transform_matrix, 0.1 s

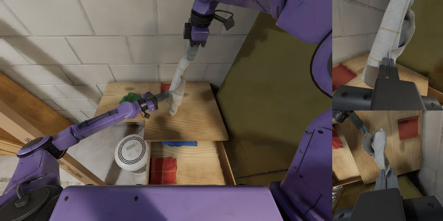R 575 -104 1288, 19 3 -98, 98 1 19, 6. L 542 1 1092, 52 -86 -2, -86 -52 0, 2. Base. Head 0 54. Camera 123 0 1530, 58 0 -81, 0 -100 0
right matrix: -0.012 0.982 0.187 0.575 0.999 0.006 0.033 -0.104 0.031 0.187 -0.982 1.288; gripper: 0.006
left matrix: 0.006 -0.856 0.517 0.542 -0.018 -0.517 -0.856 0.001 1.000 -0.004 -0.018 1.092; gripper: 0.002
base: 0.000 0.000 0.000
head: -0.001 0.949

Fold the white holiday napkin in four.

right matrix: -0.011 0.984 0.179 0.575 0.999 0.003 0.046 -0.108 0.044 0.179 -0.983 1.280; gripper: 0.004
left matrix: 0.022 -0.923 0.384 0.545 -0.099 -0.385 -0.918 0.015 0.995 -0.018 -0.100 1.104; gripper: 0.000
head: -0.001 0.946
